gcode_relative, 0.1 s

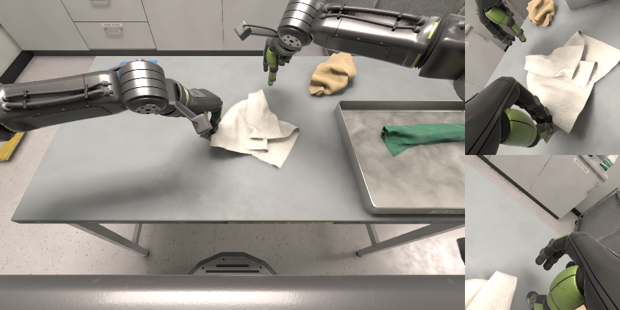R 614 -104 914, 1 1 -100, 100 0 1, 40, tips 15 19 124, 24 74 125, 6 74 125, -10 40 66, -22 40 60. L 434 56 891, 0 -1 -100, -77 64 0, 0, tips 15 -39 125, 22 -50 125, 7 -50 126, -10 -43 56, -22 -42 51. Base. Head 0 58. Camera 92 0 1326, 53 0 -85, 0 -100 0

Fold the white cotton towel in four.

T1 G91 G1 X-1.7 Y-0.9 Z0.5 A0.0 B0.0 C0.0 S40.2
T2 G91 G1 X0.0 Y0.0 Z0.0 A0.0 B0.0 C0.0 S0.2
